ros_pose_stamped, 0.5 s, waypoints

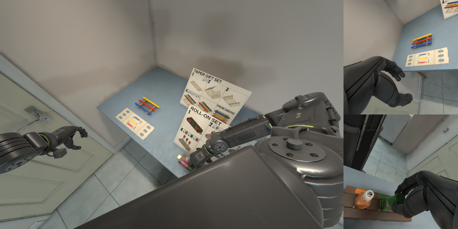R 194 -202 97, -1 -1 -100, -9 100 -1, 16, tips 13 25 104, 20 53 105, 5 54 105, -9 36 47, -18 35 43. L 422 241 320, 0 0 -100, -94 33 0, 36, tips 13 -15 104, 20 -63 105, 6 -63 105, -8 -34 55, -18 -32 50. Base. Camera 118 -28 759, 53 -22 -82, -38 -92 0
right_pose: {position: {x: 0.1938, y: -0.2018, z: 0.0973}, orientation: {x: 0.044, y: -0.999, z: 0.007, w: 0.004}}
right_gripper: {position: 0.0163}
right_thumb: {thumb_x: 0.0125, thumb_y: 0.0246, thumb_z: 0.1042}
right_index: {index_x: 0.0200, index_y: 0.0533, index_z: 0.1049}
right_middle: {middle_x: 0.0054, middle_y: 0.0537, middle_z: 0.1052}
right_ring: {ring_x: -0.0089, ring_y: 0.0356, ring_z: 0.0472}
right_little: {little_x: -0.0185, little_y: 0.0354, little_z: 0.0428}
left_pose: {position: {x: 0.4222, y: 0.2413, z: 0.3201}, orientation: {x: -0.577, y: 0.817, z: 0.000, w: 0.000}}
left_gripper: {position: 0.0358}
left_thumb: {thumb_x: 0.0126, thumb_y: -0.0150, thumb_z: 0.1043}
left_index: {index_x: 0.0200, index_y: -0.0635, index_z: 0.1053}
left_middle: {middle_x: 0.0057, middle_y: -0.0634, middle_z: 0.1053}
left_ring: {ring_x: -0.0083, ring_y: -0.0339, ring_z: 0.0553}
left_little: {little_x: -0.0179, little_y: -0.0325, little_z: 0.0498}
base: {forward: 0.0000, left: 0.0000, turn_left: 0.000}

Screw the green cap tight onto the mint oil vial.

right_pose: {position: {x: 0.1942, y: -0.2010, z: 0.0972}, orientation: {x: -0.386, y: -0.923, z: 0.003, w: 0.003}}
right_gripper: {position: 0.0023}
right_thumb: {thumb_x: 0.0142, thumb_y: 0.0407, thumb_z: 0.0991}
right_index: {index_x: 0.0184, index_y: 0.0451, index_z: 0.1023}
right_middle: {middle_x: 0.0050, middle_y: 0.0475, middle_z: 0.1030}
right_ring: {ring_x: -0.0091, ring_y: 0.0358, ring_z: 0.0470}
right_little: {little_x: -0.0181, little_y: 0.0354, little_z: 0.0427}
left_pose: {position: {x: 0.4232, y: 0.2420, z: 0.3196}, orientation: {x: -0.578, y: 0.816, z: 0.001, w: 0.001}}
left_gripper: {position: 0.0356}
left_thumb: {thumb_x: 0.0127, thumb_y: -0.0146, thumb_z: 0.1043}
left_ring: {ring_x: -0.0083, ring_y: -0.0340, ring_z: 0.0553}
left_little: {little_x: -0.0173, little_y: -0.0323, little_z: 0.0495}
base: {forward: 0.0001, left: 0.0000, turn_left: 0.000}
